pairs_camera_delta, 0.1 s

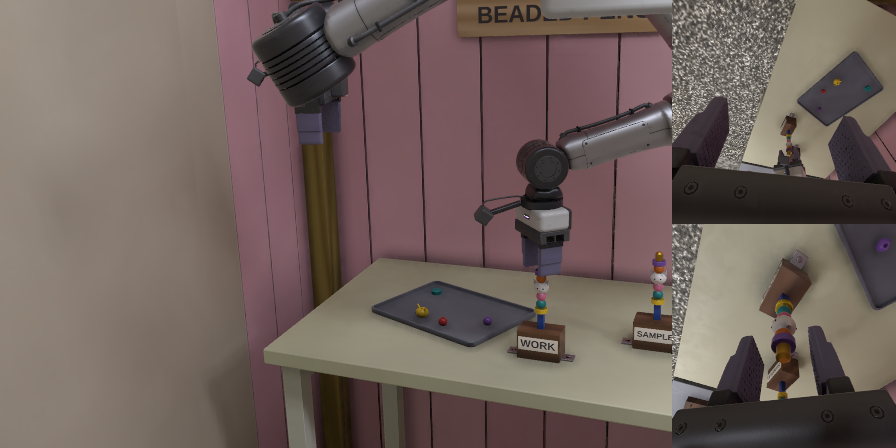R 351 67 1437, 7 96 29, -25 -26 93, 44. L -26 -154 1389, 6 96 28, 28 -29 92, 94. Base. Camera 665, -6 -96 -28

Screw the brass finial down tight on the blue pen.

R: position x=-1 y=-10 z=-3 rotation rx=+0.0 ry=-0.1 rz=+0.0 | L: position x=+0 y=+0 z=+0 | base forward=+0 left=+0 turn_left=+0.0
